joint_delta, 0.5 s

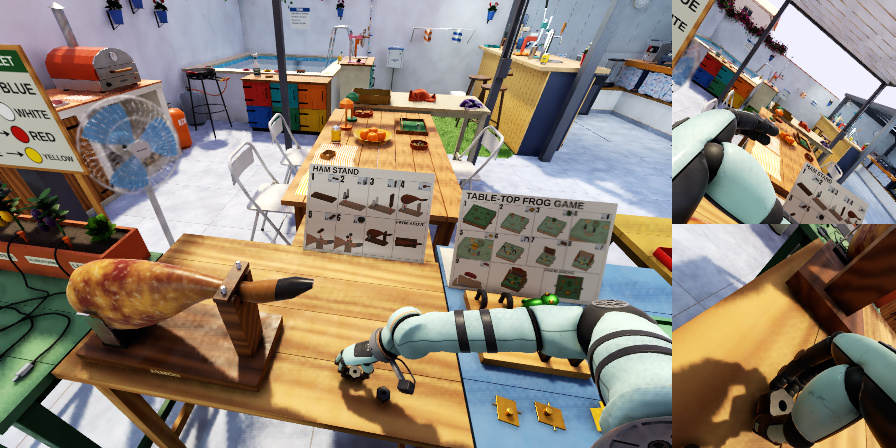R joints 33 63 -66 109 66 -36 7, 373 -191 26, 0 0 -100, 54 84 0, 24, tips 13 20 105, 18 55 105, 3 57 106. L joints 71 81 -74 73 -149 -59 1, 570 306 457, -7 -100 -6, -100 7 -6, 81, tips 12 18 99, 18 -97 100, 4 -98 101. Torso joints 331. Base. Head -21 34. Camera 100 -31 677, 75 -30 -59, -36 -93 2

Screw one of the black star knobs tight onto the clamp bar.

R594593515612640432502485t501513497i499493498m500496498 Lt500500500i500499500m500500500 E500501
